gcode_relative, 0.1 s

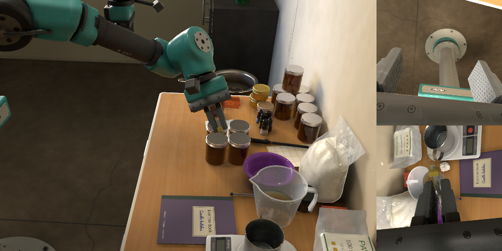R 844 -118 291, 38 -55 -75, -92 -11 -38, 9. L 578 197 368, 0 0 -100, 0 -100 0, 94. Camera 788 -793 753, -2 82 -57, 100 3 2

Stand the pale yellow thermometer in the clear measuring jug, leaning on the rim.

T1 G91 G1 X12.8 Y-16.7 Z9.6 A-3.4 B-1.8 C0.3 S0.4
